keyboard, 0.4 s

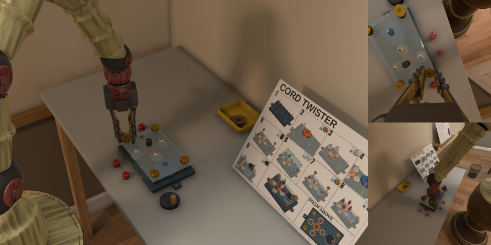R -185 965 1110, 1 100 1, -98 1 -20, 24. Base. Camera 1034, -1 64 77, 100 1 0

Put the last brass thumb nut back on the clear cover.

> s1 e13 j1 z15
